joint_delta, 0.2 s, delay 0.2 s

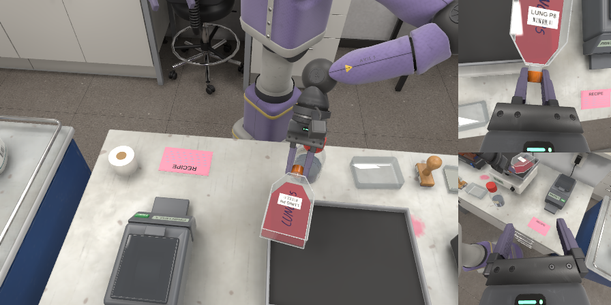R joints 30 56 -19 138 -88 59 -25, 289 -52 343, 28 85 -45, 96 -21 20, 68. L joints 13 91 -46 133 21 -66 -78, 291 337 174, 53 36 -77, 57 -82 1, 20. Torso joints 543. Camera 640 556 733, -39 -47 -79, -77 64 0

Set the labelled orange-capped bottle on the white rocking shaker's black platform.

R501500500500500500500500 L481606462377536671551492
